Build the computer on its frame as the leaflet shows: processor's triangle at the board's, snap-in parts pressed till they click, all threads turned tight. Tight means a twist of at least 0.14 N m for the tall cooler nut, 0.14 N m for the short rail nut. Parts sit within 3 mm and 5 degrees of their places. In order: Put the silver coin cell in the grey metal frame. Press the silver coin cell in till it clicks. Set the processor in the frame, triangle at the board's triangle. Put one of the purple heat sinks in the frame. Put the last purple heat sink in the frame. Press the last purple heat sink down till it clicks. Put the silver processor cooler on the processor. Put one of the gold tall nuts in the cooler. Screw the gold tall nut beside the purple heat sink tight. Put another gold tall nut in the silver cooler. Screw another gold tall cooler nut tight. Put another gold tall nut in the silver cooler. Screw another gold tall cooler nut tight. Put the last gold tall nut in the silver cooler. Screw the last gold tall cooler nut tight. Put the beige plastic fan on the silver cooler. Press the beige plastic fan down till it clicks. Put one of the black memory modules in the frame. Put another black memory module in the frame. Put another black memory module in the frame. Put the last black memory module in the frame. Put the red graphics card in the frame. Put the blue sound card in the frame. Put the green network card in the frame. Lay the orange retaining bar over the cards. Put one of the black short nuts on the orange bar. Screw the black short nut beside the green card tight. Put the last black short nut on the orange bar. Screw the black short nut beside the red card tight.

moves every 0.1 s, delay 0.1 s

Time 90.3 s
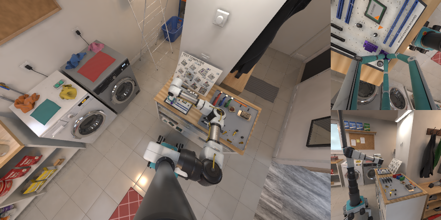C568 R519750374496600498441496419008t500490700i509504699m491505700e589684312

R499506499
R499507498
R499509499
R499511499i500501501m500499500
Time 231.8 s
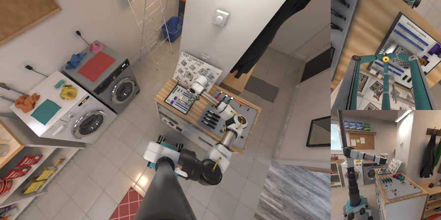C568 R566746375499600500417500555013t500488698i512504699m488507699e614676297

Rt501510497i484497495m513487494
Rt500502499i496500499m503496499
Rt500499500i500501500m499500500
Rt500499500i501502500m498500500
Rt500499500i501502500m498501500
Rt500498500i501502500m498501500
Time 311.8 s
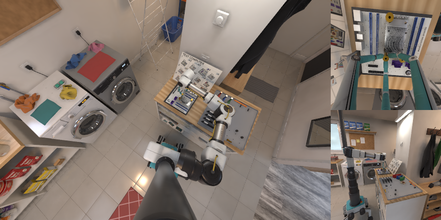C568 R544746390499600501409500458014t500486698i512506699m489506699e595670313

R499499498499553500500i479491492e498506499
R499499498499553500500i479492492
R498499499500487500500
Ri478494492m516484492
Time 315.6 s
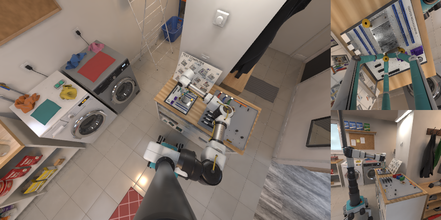C568 R545746390500600501400500507014t500487699i512505699m489508699e595672312

R498498499500518500500t500512496i483494494m515486493
R499498500500516500500i484496494
R499498500500515500500i483497494m514485493
R499498500500515500500m514484493e498499502
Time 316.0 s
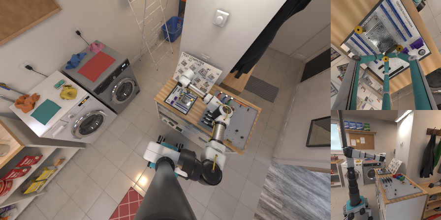C568 R544746390500600500404500529013t500487699i512504699m490509699e594673312

R499498500500515500500t500514495i480497493m515482492
R499498500500515500500t500515495i477496492m517480491
R499499500500515500500t500517494i474496491m519478490
R499499500500516500500i474497490m518478489
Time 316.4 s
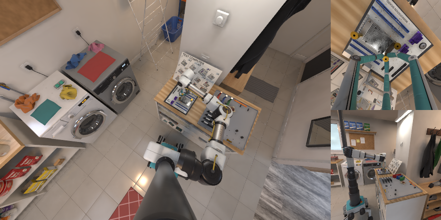C568 R544746390500600500411500545013t500487699i512502699m490509699e594673313

R499498500500516500500i473499490m517477489
R499498501500515500500
R499498501500512500500
R499499501500509500500i472501490m517476489
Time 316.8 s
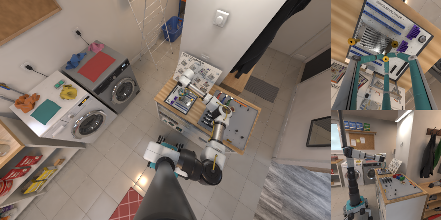C568 R544746390500600500420500561013t500487699i512502699m490509699e594674313

R499499500500506500500
R499498500500505500500i472502490m516475489
R499498501500505500500
R499498501500506499500i472503490m516474489
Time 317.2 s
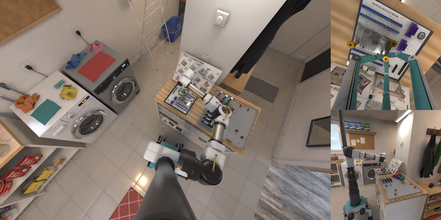C568 R544746390500600500425500566013t500487699i512503699m490509699e594675313

R499498501501506499500
R499499501501506500500
R500499501500505500500
R500498501500505500500
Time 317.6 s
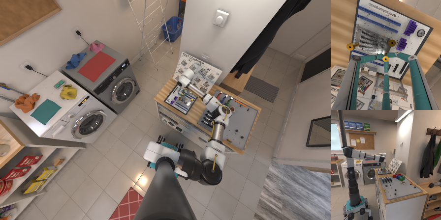C568 R544746391500600500430500571013t500487699i512503699m489508699e593675313

R499499500500499500500
hold
hold
hold
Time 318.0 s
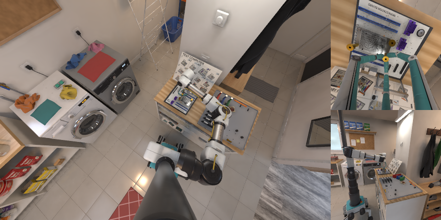C568 R544746391500600500430500571013t500487699i512503699m489508699e593675313

hold
R499499500t500510497i483501495m512487495
Rt500502499i497500499m502497499
Rt500499500i501501500m499500500
Rt500499500m498500500
Rt500498500i500502500m498500500
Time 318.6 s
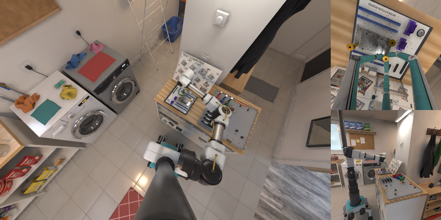C568 R544746391500600500430500571016t500486699i514502699m489509700e593675313

Rt500498500i501502500m498501500
Rt500493500i505506500m494503500
Rt500494500i505507500m494502500
hold
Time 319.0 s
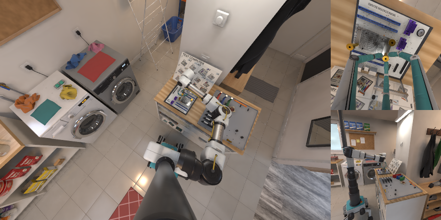C568 R544746391500600500430500571027t500480699i518507699m483511700e593675312

Ri501502500
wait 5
R499499499
hold
hold
R499486499
R502474496t500496501i502502501m497501500
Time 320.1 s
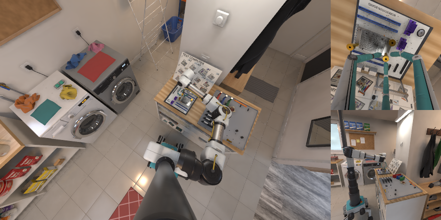C568 R544746390500600500430500571032t500478699i520511699m481512700e594675312

R515468487501505499500t500491501i507505501m492504500
R530473475502510499500t500487500i511507500m488506500
R547484464503515499500
R556493457504518500500e559504454
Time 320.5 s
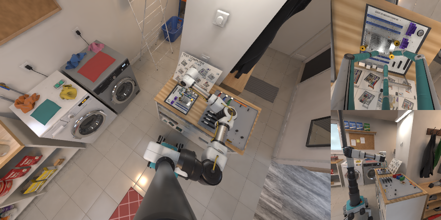C568 R552736385501600502435499576054t500466700i529516700m471517700e601672309

R559499454504520500500e559506446
R560501454504520500500e554503444
R559502454504520501500
R559502454504520501500
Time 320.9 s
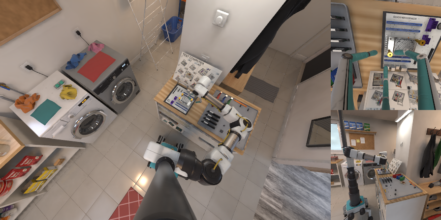C568 R572736370502600508454494589060t500464699i531518699m468518700e620674292

R558502453504520501500
R558502452504519501500
R556503450504519501500
R554502448504519501500
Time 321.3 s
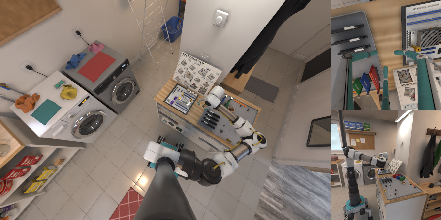C568 R593737354503599513477488597060t500464699i531518699m468518700e634675269

R551502445504519500500
R547502442503519500500
R544502439503519500500
R543501438503519500500
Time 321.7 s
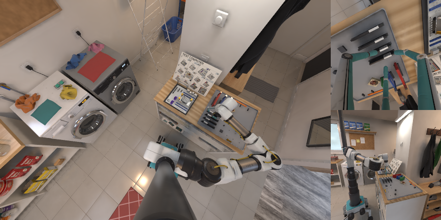C568 R610739335505598517500483599060t500464699i531518699m468518700e642672242

R542501437504518500500
R541502437504518500500
R541502437504518500500
R541502437504519501500
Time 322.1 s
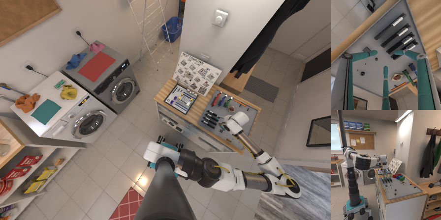C568 R626739314509597520522478595060t500464699i531518699m468518700e643662214

R540503438504519501500e477455432
R539504441505519501500e473459439
R533509449504515501500
R527515459503511500500
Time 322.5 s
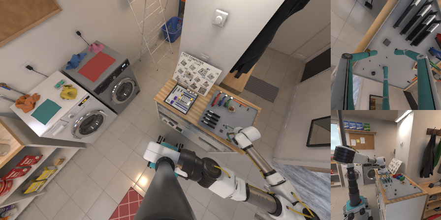C568 R640741293513596523543474586060t500464699i531518699m468518700e635646191

R516521475501506500500
R507523488
R501516497
hold
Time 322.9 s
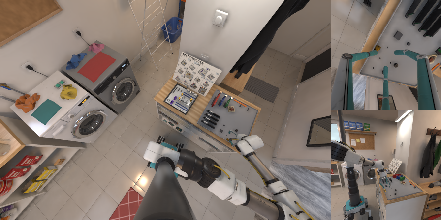C568 R646748284515596523550472582060t500464699i531518699m468518700e631641183

hold
hold
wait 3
R498499501
hold
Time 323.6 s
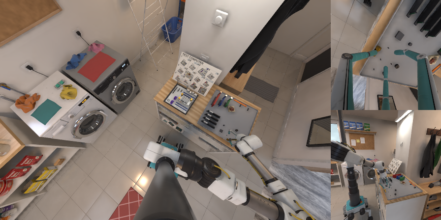C568 R646749284515596523550472582060t500464699i531518699m468518700e631641184

hold
hold
hold
R499503500
R498507500
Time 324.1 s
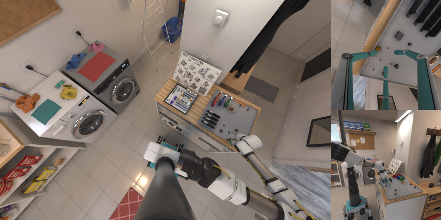C568 R646749285515596523550472582060t500464699i531518699m468518700e632641184

R498511499
R498513499
R499512499
R499509500
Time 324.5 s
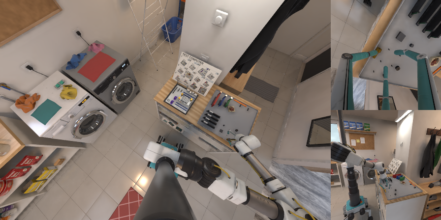C568 R646753285515596523550473582060t500464699i531518699m468518700e632642185

R499505500
hold
hold
hold
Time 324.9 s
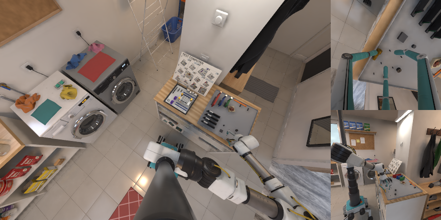C568 R646756285515596523550472582060t500464699i531518699m468518700e633643186

R499499501
R500499503
R502499505
R503499506
R503499507
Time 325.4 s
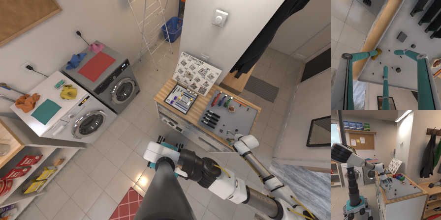C568 R646756286515596523550472582060t500464699i531518699m468518700e633644187

R504500507
R504500508
R503500508
R502500507501500500500
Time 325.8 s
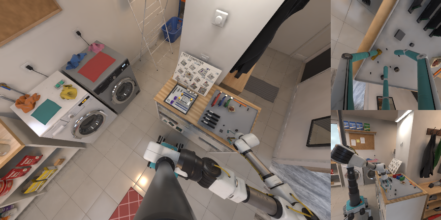C568 R648756288515596523550473582060t500464699i531518699m468518700e635645189

R502500505
hold
Rt500500501
hold
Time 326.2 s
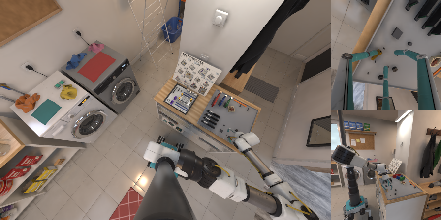C568 R649756290515596524550472582060t500464699i531518699m468518700e635647190

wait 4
Rt500499499
hold
hold
hold
R498491498498502499500t500502500i498499500m503499499
R497484497496506498500t500508500i493496500m508496499
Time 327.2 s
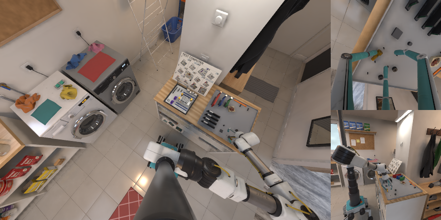C568 R649757290515596524550472582060t500463699i531518699m468518700e635647190

R496485497490514494500t500511500i490494500m511494500
R495492498484523490500t500511500i490494500m510494500
R494499500480530485500t500511500i490494500m510494500
R495501501478534481500t500501500i498499500m502499500
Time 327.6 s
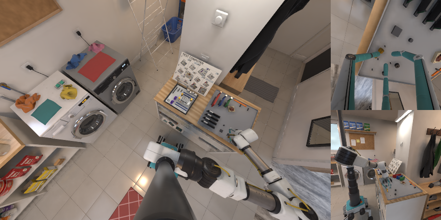C568 R649753289522597512560477577036t500475699i521512699m479512699e638650195

R494503499478534478500t500507498i491495497m509495497e513552575
R494503499480533476500t500504500i497498500m503499500
R495503500483527477500t500503501i498499501
R495503500487522480500t500498501i501501501m498501501e497528555
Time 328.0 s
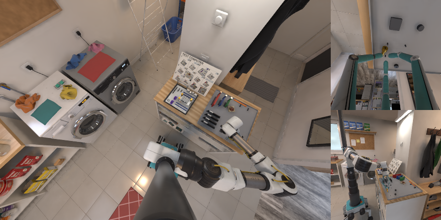C568 R649754285541588475581478554017t500483698i513507698m488507698e642667218

R496504498490516484500t500507498i490495497m509494497e498510543
R497506497493511488500t500502500i500501500m500500501e499501532
R498507497496506492500t500504499i495497499m504497499e499499521
R499505497498503496500t500497502i505503502m495503502
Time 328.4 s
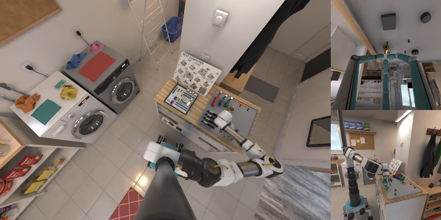C568 R649755284550573453586467539010t500487698i508505698m491505698e642674235

Rt500498501
hold
hold
Ri501500500
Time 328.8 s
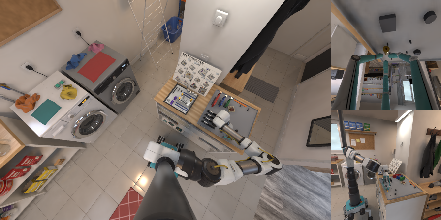C568 R649756283551571451586464537019t500484700i513508700m486508700e642674238

R499500500
R499503499
R499507499t500501500i499499500m501500500
R500510499
R500511499
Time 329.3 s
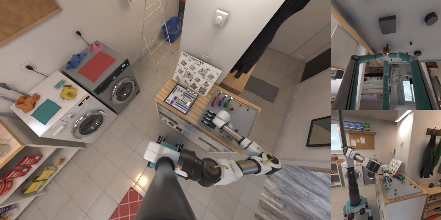C568 R649758283551571451586464537018t500485700i513508700m487508700e642674238

R499509499
R498505500
R498502500
hold
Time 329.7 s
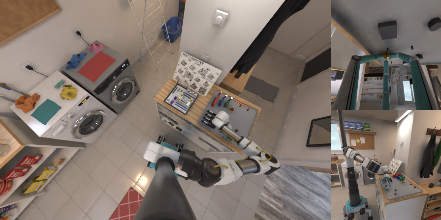C568 R649761283551570451586464537016t500487699i512508700m487508700e642676238

hold
Rt500503501i496497500m505497500
hold
Rt500499500i499499499m501499499
Rt500502498i494495497m504497497
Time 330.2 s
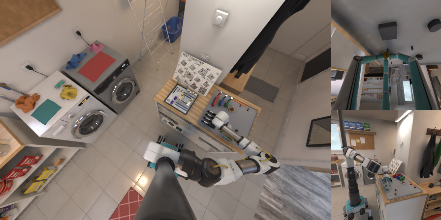C568 R649761283551570451586464537010t500489700i510508700m491505700e642676239

Rt500503498m505497497
Rt500504499
Ri495494498m503499500
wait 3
R499498500
R499496500
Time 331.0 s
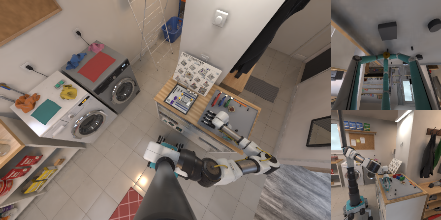C568 R649761283551570451586464537007t500489699i509507699m493504698e642676239

R499495500
R499494499t500503499i497495498m500500499
hold
Ri496495498
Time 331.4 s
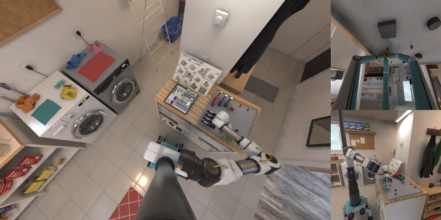C568 R649760283551571451586464537008t500489699i510506699m493504698e642676238

Rm500499500
hold
hold
R499493499503500503500
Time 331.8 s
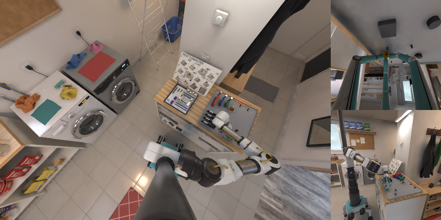C568 R649760283551571451586464537008t500489699i510506699m493504698e642675238

R500488498506500506500
R502485496513500514500
R504486493520500521500
R506487491526500527500
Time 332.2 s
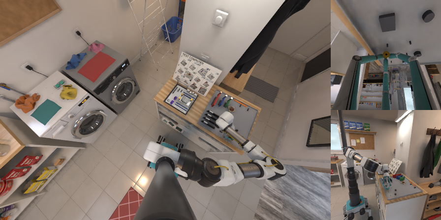C568 R649757282543580458589470534008t500489699i510506699m493504698e643672232

R508488490529500531500m502499500
R509490490531500532500i495495498m503499499
R510493491532500533500t500504499i494495498
R510497490532500532500
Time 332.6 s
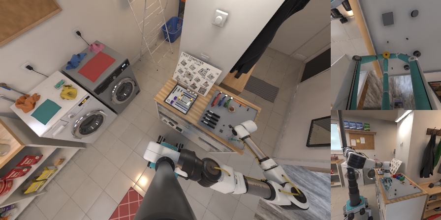C568 R650756281510599489596493528007t500489699i510506699m494503698e641657205

R511501490531500531500m501499500e482481456
R510503492528500528500
R509505493524500524500
R506505495519500519500i497495498m500499500
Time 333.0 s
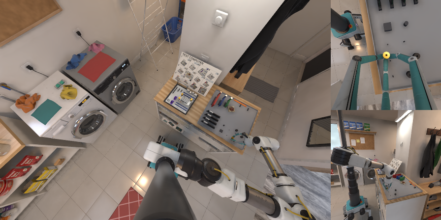C568 R651756281474594524594518530007t500489699i509506699m494503698e634649188

R504504496514500514500t500503499m499500500
R501501498509500508500
R499500499504500504500
Rm501500500
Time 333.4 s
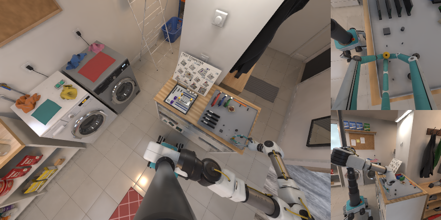C568 R652757281460583539590527533008t500489699i510506699m493503698e633649188

hold
hold
R497500500497500496500
R496501501495500493500
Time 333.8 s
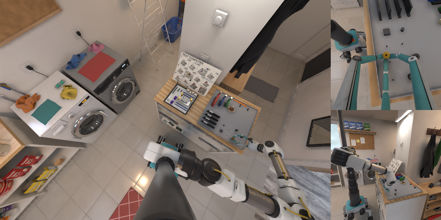C568 R652757281460583539590528534007t500489699i510506699m493503698e634650188

R496502501494500493500
R497502501496500495500
R498502501
R498501500t500502499i498497499
